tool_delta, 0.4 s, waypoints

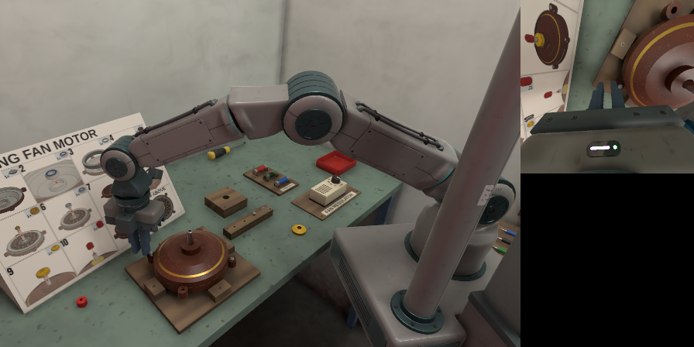R -238 526 551, 0 100 -1, 98 0 -20, 12. Camera 590, 3 51 86, 100 -5 0

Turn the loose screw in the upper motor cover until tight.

R495505501500500500499
